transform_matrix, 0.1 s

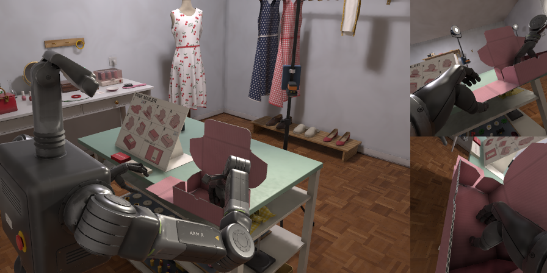R 557 -13 818, 0 -1 -100, 30 95 -1, 48, tips 15 16 124, 21 79 125, 4 78 125, -13 78 121, -27 80 110. L 411 265 854, 64 -46 -61, -69 1 -73, 57, tips 15 -11 125, 21 -83 125, 4 -83 125, -13 -84 122, -27 -83 111. Base. Camera -204 -765 1516, 63 68 -37, 73 -68 0
right matrix: -0.953 0.304 0.003 0.557 0.304 0.953 -0.007 -0.013 -0.005 -0.006 -1.000 0.818; gripper: 0.048; thumb: 0.015 0.016 0.124; index: 0.021 0.079 0.125; middle: 0.004 0.078 0.125; ring: -0.013 0.078 0.121; little: -0.027 0.080 0.110
left matrix: -0.341 -0.685 0.644 0.411 -0.890 0.014 -0.456 0.265 0.303 -0.728 -0.614 0.854; gripper: 0.057; thumb: 0.015 -0.011 0.125; index: 0.021 -0.083 0.125; middle: 0.004 -0.083 0.125; ring: -0.013 -0.084 0.122; little: -0.027 -0.083 0.111
base: 0.000 0.000 0.000

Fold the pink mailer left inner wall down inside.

right matrix: -0.954 0.300 -0.016 0.554 0.301 0.953 -0.048 -0.018 0.001 -0.050 -0.999 0.803; gripper: 0.046; index: 0.022 0.071 0.125; middle: 0.004 0.081 0.126
left matrix: -0.361 -0.572 0.736 0.392 -0.913 0.055 -0.405 0.269 0.191 -0.818 -0.542 0.835; index: 0.021 -0.082 0.125; little: -0.028 -0.087 0.110
